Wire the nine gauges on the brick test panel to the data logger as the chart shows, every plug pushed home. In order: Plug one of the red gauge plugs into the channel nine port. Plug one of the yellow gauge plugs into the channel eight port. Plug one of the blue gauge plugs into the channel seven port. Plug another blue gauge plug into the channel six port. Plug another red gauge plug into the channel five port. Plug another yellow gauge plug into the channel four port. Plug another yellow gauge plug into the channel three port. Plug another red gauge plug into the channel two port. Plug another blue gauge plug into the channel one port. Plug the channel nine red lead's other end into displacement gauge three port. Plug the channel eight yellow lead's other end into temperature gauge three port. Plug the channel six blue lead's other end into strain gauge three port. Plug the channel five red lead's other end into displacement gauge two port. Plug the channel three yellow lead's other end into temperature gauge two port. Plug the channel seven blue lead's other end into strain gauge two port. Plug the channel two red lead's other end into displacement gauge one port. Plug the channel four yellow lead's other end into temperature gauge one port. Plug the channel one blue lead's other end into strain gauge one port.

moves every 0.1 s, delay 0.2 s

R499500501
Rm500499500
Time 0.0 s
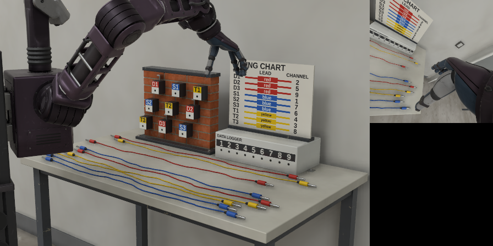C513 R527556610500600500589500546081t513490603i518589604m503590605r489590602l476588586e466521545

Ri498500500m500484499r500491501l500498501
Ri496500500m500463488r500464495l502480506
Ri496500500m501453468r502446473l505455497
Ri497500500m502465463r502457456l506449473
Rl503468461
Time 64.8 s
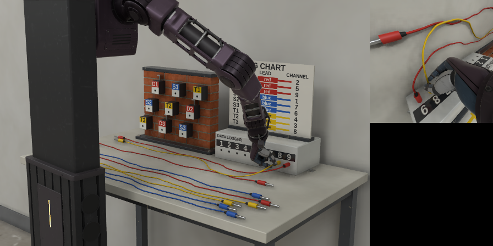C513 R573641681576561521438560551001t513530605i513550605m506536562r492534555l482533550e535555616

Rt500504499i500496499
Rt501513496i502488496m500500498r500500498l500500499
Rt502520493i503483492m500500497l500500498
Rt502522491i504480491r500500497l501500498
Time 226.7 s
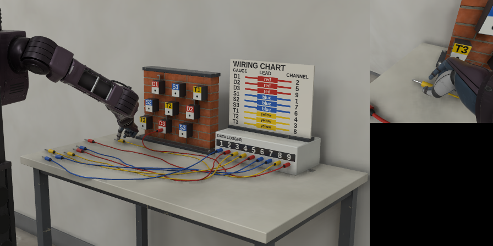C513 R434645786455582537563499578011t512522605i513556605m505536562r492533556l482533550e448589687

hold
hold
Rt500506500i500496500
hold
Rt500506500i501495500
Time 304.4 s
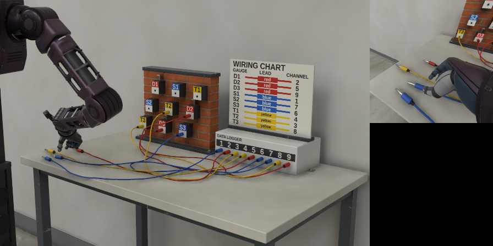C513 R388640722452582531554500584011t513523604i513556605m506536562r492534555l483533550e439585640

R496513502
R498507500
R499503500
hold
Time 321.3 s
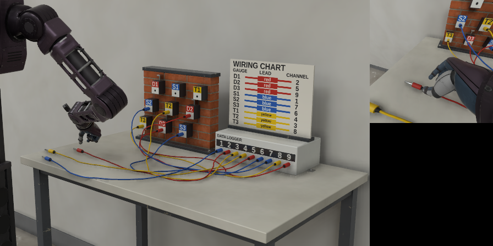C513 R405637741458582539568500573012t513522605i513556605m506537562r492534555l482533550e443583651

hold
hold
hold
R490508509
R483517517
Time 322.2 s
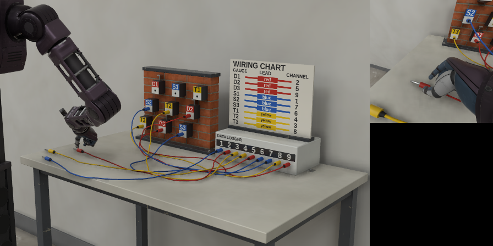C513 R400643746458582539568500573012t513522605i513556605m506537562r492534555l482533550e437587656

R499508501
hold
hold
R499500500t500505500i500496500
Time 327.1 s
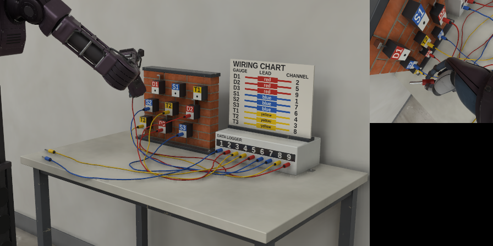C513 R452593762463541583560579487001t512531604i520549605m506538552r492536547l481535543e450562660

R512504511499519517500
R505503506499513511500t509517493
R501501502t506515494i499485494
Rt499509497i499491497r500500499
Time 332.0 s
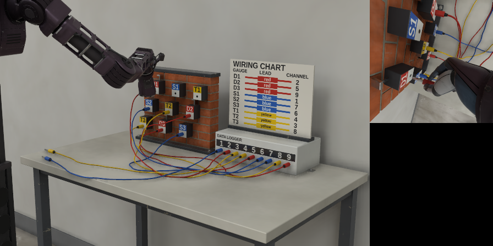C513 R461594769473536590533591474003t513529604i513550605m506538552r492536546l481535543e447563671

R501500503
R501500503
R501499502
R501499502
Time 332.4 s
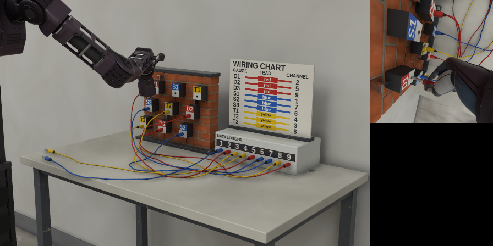C513 R462595770477537590531590471003t513529604i513550605m506538552r492536546l481535543e446563673

R501499502
R501500503
R502499503
hold
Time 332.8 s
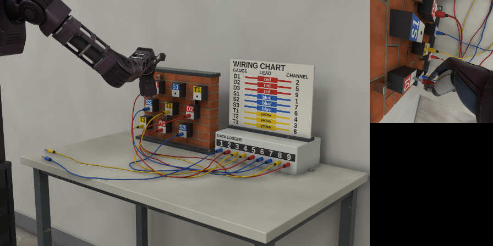C513 R463595771477537590532590471003t513529604i513550605m506538552r492536546l481535543e446562674

hold
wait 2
R500499502t501509498i501490497
R502499504501500500500t501510497i502489496
R503499506
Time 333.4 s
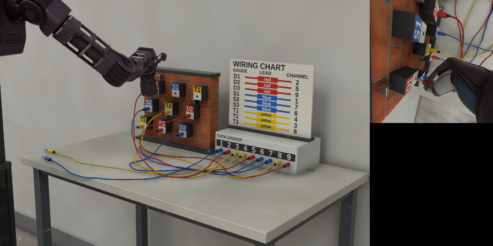C513 R464594772477537590532590471003t514529604i513550605m506538552r492536546l481535543e446562675

R504499506t502512496i502487495
R504499507500500500500t503515495i503485494
R505499507t504517494i503482493
Rt505519492i504480491
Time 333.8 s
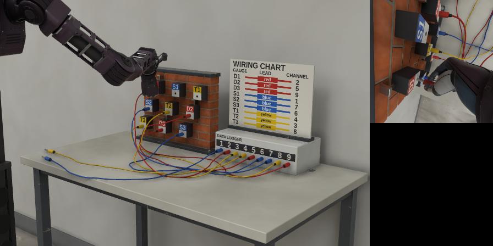C513 R465594773477536590531591472002t512529604i513550605m506538552r492536546l481535543e446561677

Rt505522491i504478490
R501499503t506524490i505476488
hold
hold
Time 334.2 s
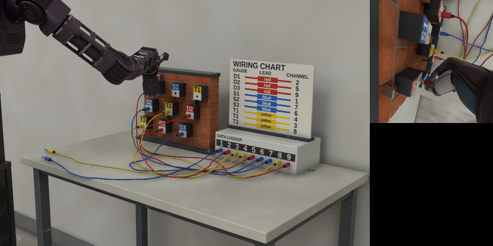C513 R466594774477536590531591472001t512530604i513550605m506538552r492536546l481535543e445561678

hold
R499500501t503512496i502487495
R497500498t500499500i500499500
Rt500498500i500502500
Rt500497500i500504500
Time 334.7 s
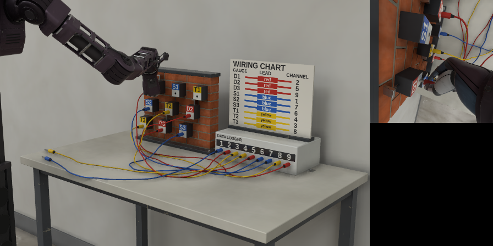C513 R466594774477536590531591472002t512529604i513550605m506538552r492536546l481535543e445561678

hold
R497499498i500502500
R495500495501501499500t500498500i499500500m500499502r500499501l500500501
R492501491m500499505r500497503
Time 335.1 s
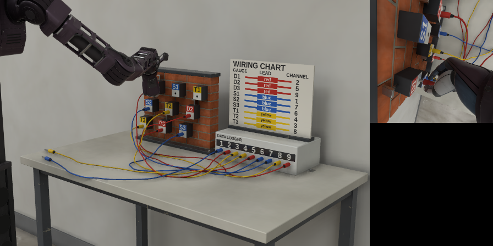C513 R465594774477536590531591472007t512526604i513554605m506538552r492536546l481535543e446561677

R489502489502501498500i500501500m500498504r500500504l501498504
R488502489m500499505r500499503l501497504
R491501492501501499500m499501503r500500502l501499504
Rt501499500m499501503r500500502l500500503
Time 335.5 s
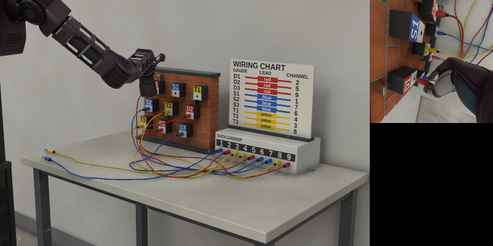C513 R463595771479535591532591473008t512525604i513554605m506536556r492535550l482534545e445563673

Rm500501503r500500502
Rt501504500i500496500m500500503r500500504l500500502
R499500500
Rt500504500i500496500
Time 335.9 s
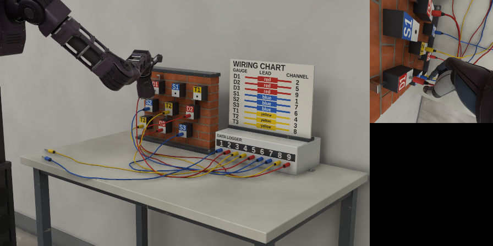C513 R461595769479535592533591473009t513524604i513555605m505537560r492534553l482533549e445564671

Rt499504500i500496500m500500501
Rt499502500i500496500
Rt500499500i501496500
Ri500496500
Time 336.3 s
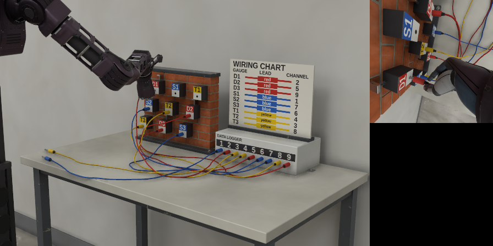C513 R461595769479535592533591473002t513528605i513550605m505537562r492534555l482533550e445564671

Ri500496500
Ri500496500
Rt500503499i500498499
Rt501511497i502492496m500500499r500500499l500500499
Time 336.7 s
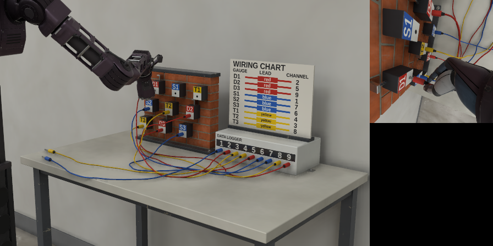C513 R461596769479535592533591473002t513527604i514545606m505537562r492534555l482533550e445564671

Rt502517494i503486493m500500497r500500497l500500498
Rt501514496i502488495l501500498
Rm500500497l501501498
Rt501513496i502488495m500500497r500500498l501501498
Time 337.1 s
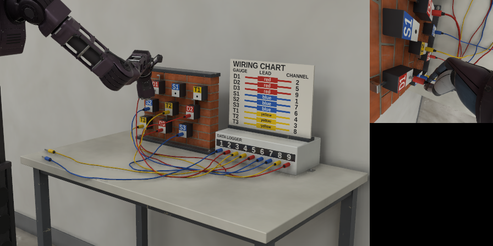C513 R461596770479535592533591473000t513530604i514544605m505537561r492534553l482533548e445564671

Rt501514495i502487494r500500498
Ri503486494m500500497r500500498l500500498
R501499503t502515495r500500498l500500498
R503498505m500500498r500500498
R505498507t502516494i503484493m500500498r500500498l500500498
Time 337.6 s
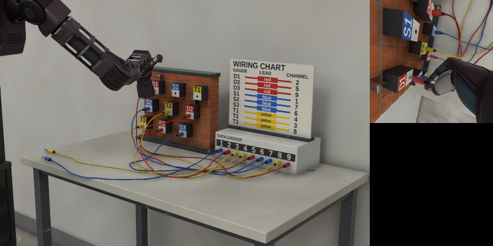C513 R461596769479535592533591473000t513530604i514544605m505537557r492534551l483534546e445564671

R506498509501500500500t503518493i504482492m500500498
R507499511i504481491m500500498r499501499l500501499
R508499512t505518493m500501498
R509499513r500501499
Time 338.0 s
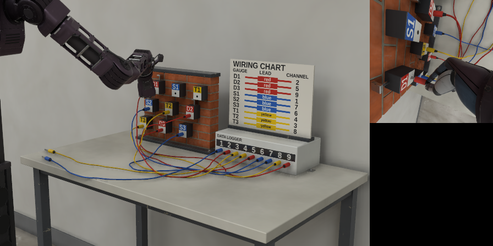C513 R462595770479535591532591473000t510531604i514545605m505537554r492534548l482534544e445564673

R509500513
R506500510
hold
hold
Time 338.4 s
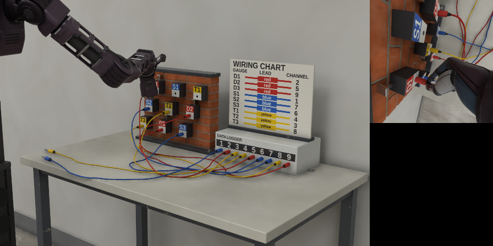C513 R464595773479535591532591473000t509531604i514545605m505538553r492535547l482535543e445563676

hold
hold
R500499502r499501500
R497500498t505512496i502488495m500500502r499500501l500499501
R497500498t504501499i500501498m500499505r500499503l500499503
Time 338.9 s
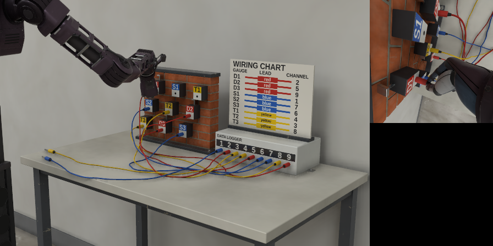C513 R464595773479535591532591473000t509531604i514545605m505538553r492535547l482535543e445563676

Rt503493501i499510500m500497507r500498506l500499504
Rt503492500i499512500m500499507r500499504l500499503
Rt502492501i499511501
Rt500496500i499504500m500500502r500500502l500500501
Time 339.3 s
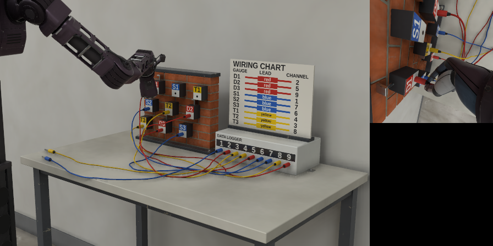C513 R464595772479534592532591474003t512527604i513550605m505536558r492534552l482534547e445564674

Rt500499500m500500501l500500501
Rt500501500i500499500m500500501l501500501
R499499498r500500502l501500501
R499497494l500500501
R501495490l500500501
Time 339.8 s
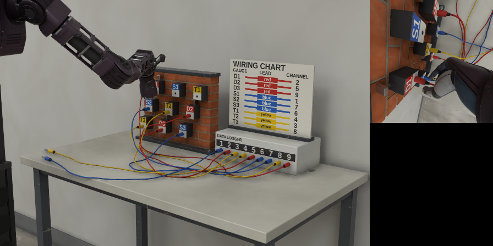C513 R464595772479534592532591474011t513522604i513556605m505536562r492534554l482533548e445564674

R501494486e508497485
R499494482
R493495477
R483498474500496496500
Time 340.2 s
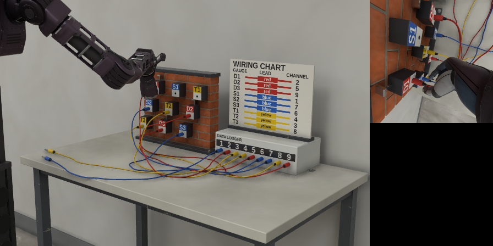C513 R464594768479534592533591474011t513523604i513556605m505536562r492534556l482533549e446563671

R470503473501488489500
R459508474501482484500
R451513476501479482500
R446517479501479482500
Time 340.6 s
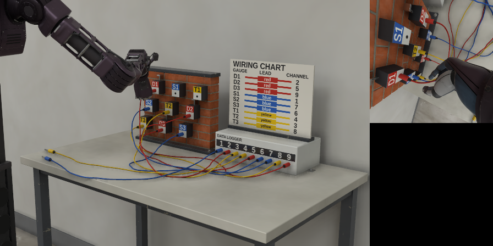C513 R457594758474536590543588478011t513523604i513556605m505536562r492534556l482533549e448564660

R444519482501479482500e491508479
R443520485501479481500e488509485
R444521487501479481500e486511489
R444523489502479482500e482514492
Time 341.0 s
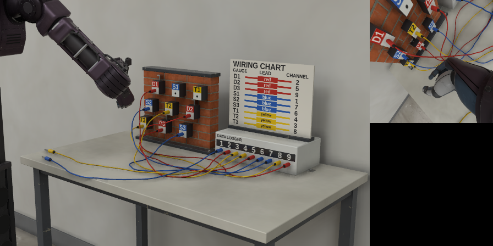C513 R437601750460542581567574494011t513523604i513556605m505536562r492534556l482533549e446567649

R444524490502479482500e481516495
R444525490501479482500e479516497
R444525491501479481500e477516499
R445527492501480481500e476516501
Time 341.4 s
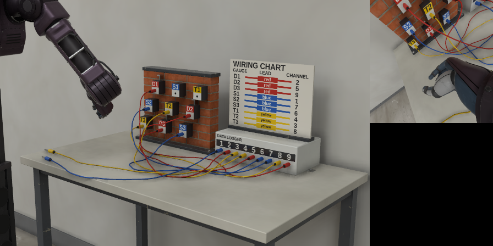C513 R415610744451552570582555517011t513523604i513556605m505536562r492534556l482533549e439572646

R446529493501480482500
R448531494501479482500
R453531495501479482500
R462529496501480482500
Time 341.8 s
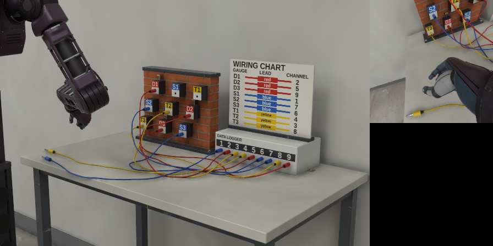C513 R394621740448563557585534541011t513523604i513556605m505536562r492534556l482533549e430578646

R470527498501480482500e489505511
R480524499501480481500e497502513
R488519500501479481500
R494513501501483485500
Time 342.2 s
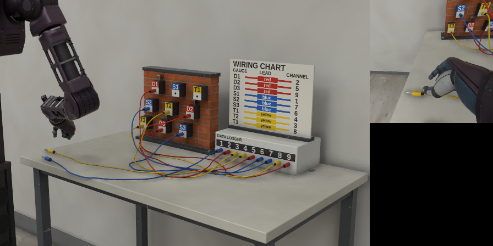C513 R381632738451575545576512563011t513523604i513556605m505536562r492534556l482533549e422582649

hold
hold
hold
R490508509500500500500
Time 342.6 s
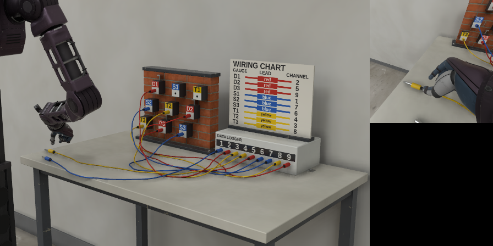C513 R379637738456582537564500576011t513523604i513556605m505536562r492534556l482533549e423582653

R482517517500499500500
R480522518
R486520512
R493517506
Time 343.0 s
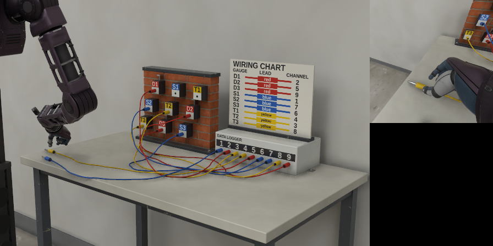C513 R375641742456582537564499577011t513523604i513556605m505536562r492534556l482533549e419584655

R496513502
R498508501
R499503500
hold
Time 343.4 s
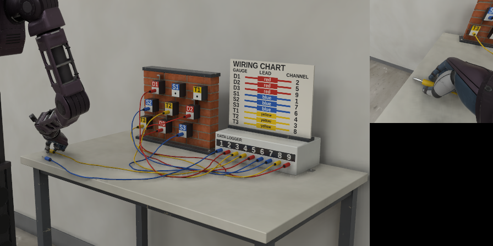C513 R372647744456582537564500577011t513523604i513556605m505536562r492534556l482533549e413586659

Rt499505500i500496500
hold
Rt499505500i500495500
Rt499505500i500495500
Rt499505500i500495500
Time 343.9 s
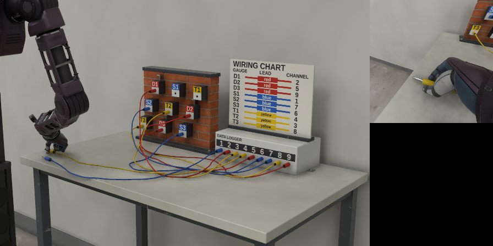C513 R372648744456582537564500577007t513525605i513553605m505536562r492534556l482533549e412586659

Rt499502499i500498499
Rt500507497i501493497m500500499r500500499
Rt500512495i502488495m500500497r500500497l500500498
Rt500510497i501491497l501500498
Rt500506499i501496499m500500497
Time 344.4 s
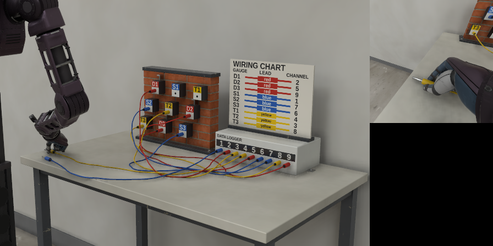C513 R372648744456582537564500577003t514527605i513550605m505537562r492534556l482533549e412586659

Rm500500497r500500498l501500498
Ri501495499r500500498
Rm500500497r500500498l500500498
hold
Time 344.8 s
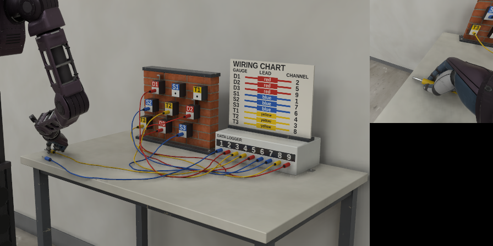C513 R372648744456582537564500577003t514528605i513551605m506537558r492533552l482533547e412586659

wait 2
R500501502
Rt500505498r500501499l500501499
Rt500506498i501493498
R499501501t500508497i501492497r500501499
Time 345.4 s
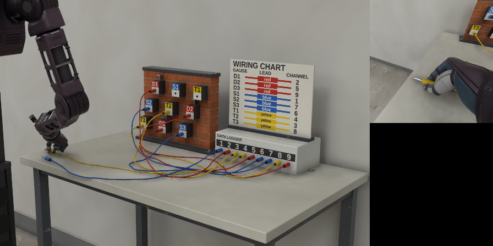C513 R372648744456582537564500577003t514528605i513551606m506537556r492533551l482533545e412586659

Rt500506498i501494498r500501499
Rt500507498i501494498
R499498501t500509497i501492497m500501499r500501499e504498503
R500492501m500501498r500501498l500501499
R502483500499503503500t500508498
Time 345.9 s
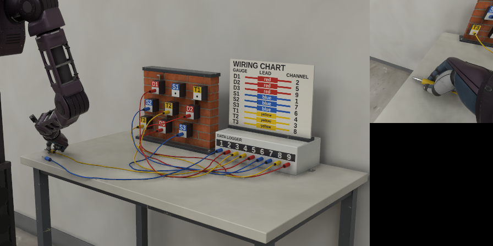C513 R372648744456582537564500577003t514528604i514550605m506537556r492535549l482534544e412586659

R505474498499508508500
R513466496499513512500m500500499
R522460494499516514500t501510497
R533456492499516514500t501512496i502490497e528489481
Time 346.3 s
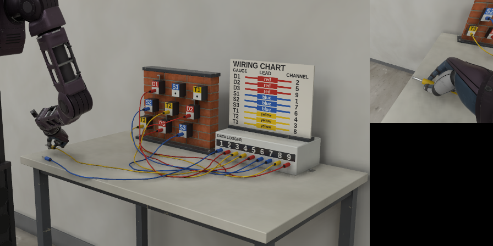C513 R373642744454580538567503574003t513528604i513550605m506538554r492536548l482535543e415585658

R544455490499516514500t501513496i502488496l500500499e536483480
R553458489499516514500t501515495i502486495e541478479
R559461488499516514500t502516494i503484494
R562465487499516514500t502518493i503482493
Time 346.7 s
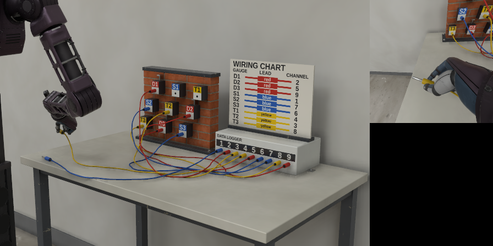C513 R385626741449572547579518559003t513529604i514550605m506538553r492536547l482535543e425581651

R563469487499516514500
R564473487499516514500i502482492e540460479
R566475487499516514500
R568477488499516514500
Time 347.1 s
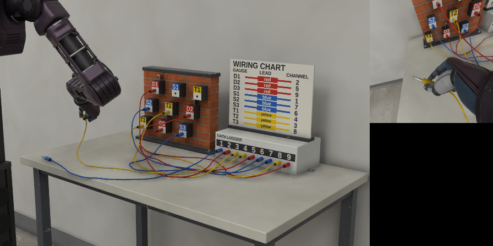C513 R408611737447563557585535540002t514529604i513550605m506538553r492536547l481535543e441570642

R568479489498516514500
R568482489498516514500
R568483490499516514500
R570485490499516514500e521453496
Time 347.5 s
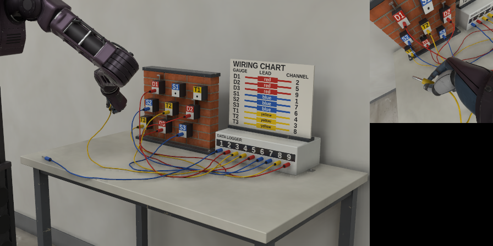C513 R435602733449554567583552521002t514529604i513550605m506538553r492536547l481535543e454553635

R570487491499516514500
R571489493498516514500
R569491495498516514500
R564493498499516514500
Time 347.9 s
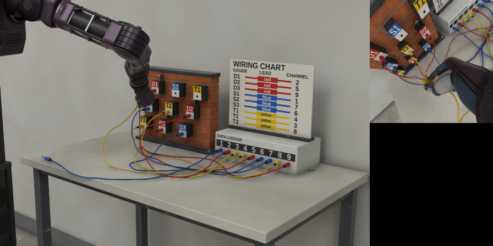C513 R462596730454546576574567504002t514529604i513550605m506538553r492536547l481535543e462536634

R558496500499516514500
R548499503499516514500
R537502506499516514500
R526504508498517514500
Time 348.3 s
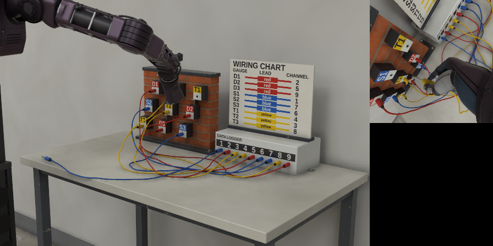C513 R488594730463540584559580488002t514529604i513550605m506538553r492536547l481535543e464534637

R517504509498517514500
R509503507499513511500
hold
R500500501500503502500t502515494i502485494
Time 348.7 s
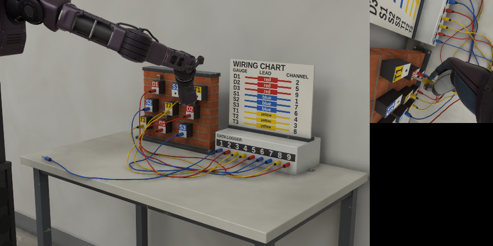C513 R500595733474536589539589475002t514529604i513550605m506538553r492536547l481535543e463541646

Rt501509497i501491497r499501499
Rt501507498i501493498
Rt501508498
hold
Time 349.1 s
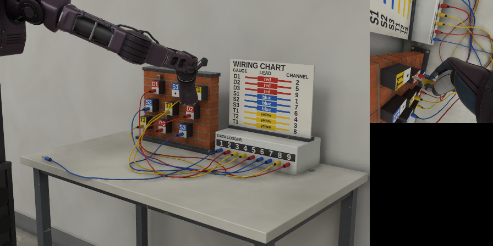C513 R502595734478535591532591473002t514529604i513550605m506538553r492536547l481535542e463542648

hold
R498498499
hold
hold
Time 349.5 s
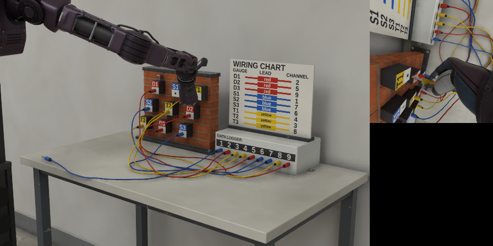C513 R502595734478535591532591473003t514528604i513550605m506538553r491537547l481535542e463542648

hold
R500500500
R502499502499498500500
R503499504499496500500
R503498505499495500500
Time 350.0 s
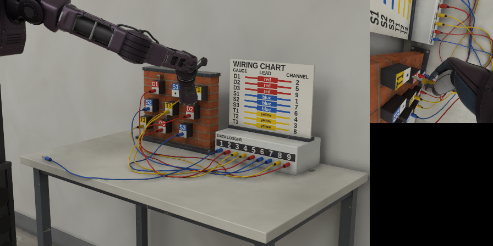C513 R502595734478535591532591473003t514528604i513550605m506538553r491537547l481535542e463542648

R503498505
R502498504500498501500
R501499504
R501499503500500500500
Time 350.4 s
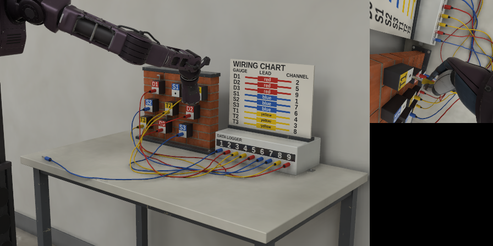C513 R503595735473536589533590473003t514528604i513550605m506538553r491537547l481535542e462543652

R501499503
R501499502
R501500502
R501500503
